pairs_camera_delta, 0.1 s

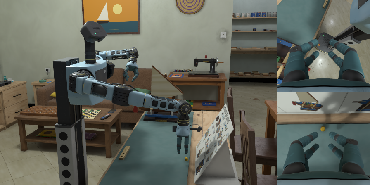R 223 288 1461, 2 97 23, -21 23 -95, 26, tips 19 -21 131, 19 21 131, -19 21 131, -19 -21 131. L -59 -100 2046, -10 88 -47, -96 -21 -19, 26, tips 19 21 131, 19 -21 131, -19 -20 131, -19 20 131. Base. Camera 687, -2 -97 -23

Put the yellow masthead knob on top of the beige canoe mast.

R: position x=+1 y=+10 z=+3 grip=-1 index index_x=+0 index_y=+0 index_z=+0 middle middle_x=+0 middle_y=+0 middle_z=+0 ring ring_x=+0 ring_y=-1 ring_z=+0 | L: position x=+0 y=+0 z=+0 grip=+1 thumb thumb_x=+0 thumb_y=+0 thumb_z=+0 index index_x=+0 index_y=-1 index_z=+0 middle middle_x=+0 middle_y=+0 middle_z=+0 ring ring_x=+0 ring_y=+0 ring_z=+0 | base forward=+0 left=+0 turn_left=+0.0
